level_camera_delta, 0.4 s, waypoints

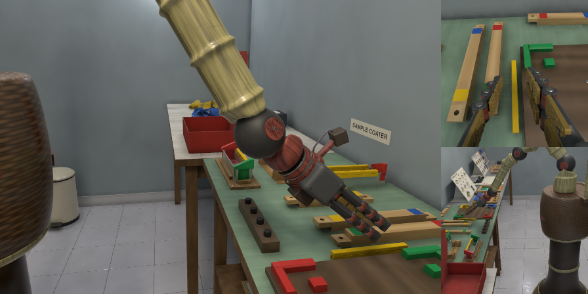R 276 295 548, 76 63 15, 19 0 -98, 40. Base. Camera 374, 0 27 96, 100 -1 0

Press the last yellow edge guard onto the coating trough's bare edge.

R507537503500500499479 B500500500
